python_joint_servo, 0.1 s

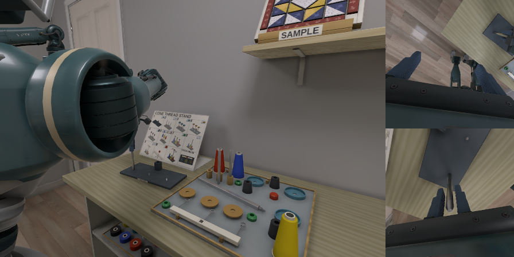R joints 99 -7 -122 49 -59 72 118, 559 30 933, 0 2 -100, -94 -33 0, 22. L joints 136 41 -118 72 -60 104 -154, 494 308 1231, 0 0 -100, 0 -100 0, 110. Torso joints 411. Base. Camera -224 -430 1217, 96 20 -22, 20 -98 -1
right.servo_j([1.729, -0.115, -2.135, 0.854, -1.035, 1.248, 2.064])
right.gripper.move(0.022)
left.servo_j([2.371, 0.717, -2.067, 1.256, -1.042, 1.819, -2.684])
left.gripper.move(0.110)
torso.move(0.411)
base.move(0.000, 0.000, 0.000)

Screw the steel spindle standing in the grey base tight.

right.servo_j([1.711, -0.098, -2.084, 0.864, -1.095, 1.263, 1.594])
